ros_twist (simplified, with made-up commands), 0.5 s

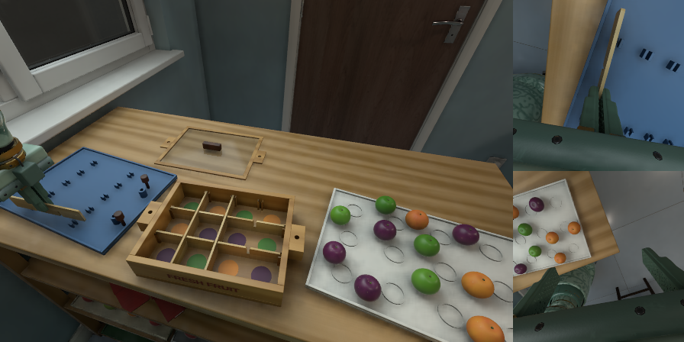R 542 -384 303, 0 0 -100, 0 -100 0, 110. L 316 607 49, 0 0 -100, 98 22 0, 3. Base. Head 26 41. Camera 198 37 456, 68 33 -66, 44 -90 0

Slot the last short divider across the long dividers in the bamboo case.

right_twist: {linear: {x: 0.000, y: 0.000, z: 0.000}, angular: {x: 0.00, y: 0.00, z: 0.00}}
right_gripper: {position: 0.110}
left_twist: {linear: {x: 0.019, y: -0.068, z: 0.140}, angular: {x: 0.01, y: 0.00, z: -0.19}}
left_gripper: {position: 0.000}
cmd_vel: {linear: {x: 0.000, y: 0.000}, angular: {z: 0.000}}
head: {pan: 0.00, tilt: 0.00}
